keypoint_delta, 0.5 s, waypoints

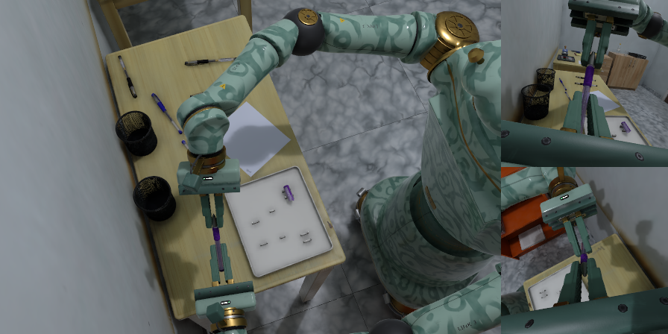R -97 909 263, 4 77 -64, -100 2 -4, 10. L -91 960 215, -16 6 99, 99 5 16, 10. Base. Camera 1160, -3 92 38, 100 3 0

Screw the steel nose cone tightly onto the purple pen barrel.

R496499498482491488528514519 L500500500491501498510502501
